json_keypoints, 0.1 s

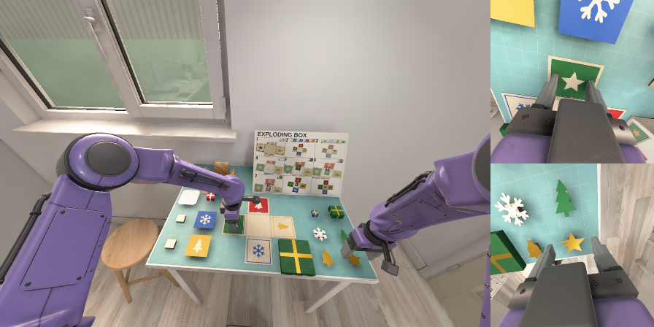R 389 -348 46, 0 0 -100, 1 -100 0, 72. L 493 78 14, 0 0 -100, 100 1 0, 54. Base. Camera 135 6 625, 77 6 -64, 7 -100 0
{"right": {"points": [389.6, -348.2, 166.5, 388.9, -302.0, 46.5, 389.7, -394.2, 46.4]}, "left": {"points": [492.8, 78.3, 134.4, 529.7, 78.8, 14.3, 455.3, 78.0, 14.5]}, "base": [0.0, 0.0, 0.000]}

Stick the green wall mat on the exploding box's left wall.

{"right": {"points": [389.5, -348.1, 166.4, 389.0, -302.0, 46.4, 389.8, -394.2, 46.4]}, "left": {"points": [493.2, 78.3, 130.8, 530.3, 78.7, 10.8, 455.8, 78.0, 10.9]}}
